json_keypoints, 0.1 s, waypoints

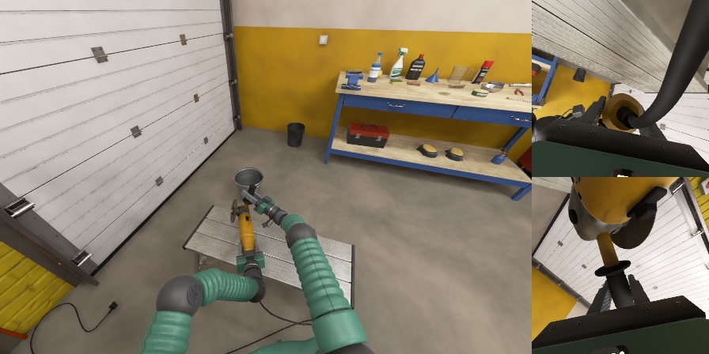R 793 -306 743, 92 37 15, -39 81 43, 35. L 588 -208 626, 88 -27 -39, 29 96 -1, 61. Base. Head -29 40. Camera 113 -45 1463, 67 -36 -65, -48 -88 0
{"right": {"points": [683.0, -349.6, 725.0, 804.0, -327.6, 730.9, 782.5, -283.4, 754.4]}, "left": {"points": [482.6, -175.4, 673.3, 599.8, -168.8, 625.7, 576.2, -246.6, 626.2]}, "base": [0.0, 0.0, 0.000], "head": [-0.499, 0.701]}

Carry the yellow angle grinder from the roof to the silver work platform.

{"right": {"points": [683.9, -348.9, 696.1, 802.9, -323.3, 704.4, 785.4, -287.0, 723.7]}, "left": {"points": [479.6, -174.5, 640.7, 595.9, -172.4, 594.2, 574.6, -241.1, 593.4]}, "base": [-0.2, 0.1, 0.000], "head": [-0.505, 0.706]}
